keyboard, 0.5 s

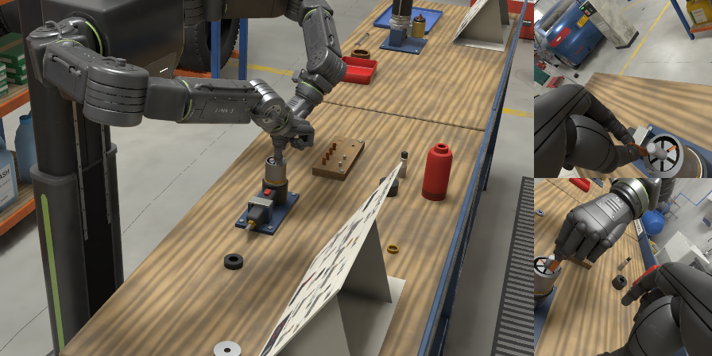R 76 712 1379, 7 99 16, 66 -16 74, 38, tips 12 4 105, 12 73 105, 5 37 62, -8 34 55, -18 33 50. L 59 762 1511, -9 99 -7, 74 11 67, 0, tips 12 -34 104, 14 -45 105, 6 -37 56, -8 -35 50, -18 -34 45. Base. Camera 920, 2 49 87, 100 -4 0

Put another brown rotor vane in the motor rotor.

R> x1 L> d1 f4 w1 i4 q2 l6
